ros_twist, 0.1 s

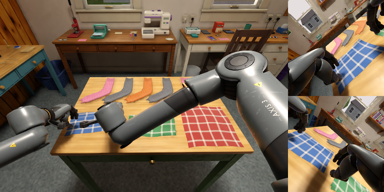R 529 91 203, 13 1 -99, 99 3 13, 26, tips 17 26 124, 25 68 125, 6 68 124, -13 40 66. L 551 288 192, 15 -3 -99, -98 13 -15, 26, tips 17 -25 124, 25 -68 125, 6 -68 124, -13 -40 67. Base. Head -5 41. Camera 134 -7 688, 75 -7 -66, -9 -100 0

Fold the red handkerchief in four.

right_twist: {linear: {x: -0.018, y: -0.136, z: 0.039}, angular: {x: 0.01, y: 0.10, z: 0.10}}
right_gripper: {position: 0.026}
right_thumb: {thumb_x: 0.000, thumb_y: 0.000, thumb_z: 0.000}
right_index: {index_x: 0.000, index_y: 0.000, index_z: 0.000}
right_middle: {middle_x: 0.000, middle_y: 0.000, middle_z: 0.000}
right_ring: {ring_x: 0.000, ring_y: 0.000, ring_z: 0.000}
left_twist: {linear: {x: -0.029, y: -0.075, z: 0.044}, angular: {x: 0.00, y: 0.08, z: 0.05}}
left_gripper: {position: 0.026}
left_thumb: {thumb_x: 0.000, thumb_y: 0.000, thumb_z: 0.000}
left_index: {index_x: 0.000, index_y: 0.000, index_z: 0.000}
left_middle: {middle_x: 0.000, middle_y: 0.000, middle_z: 0.000}
left_ring: {ring_x: 0.000, ring_y: 0.000, ring_z: 0.000}
cmd_vel: {linear: {x: 0.000, y: 0.000}, angular: {z: 0.00}}
head: {pan: 0.00, tilt: 0.00}
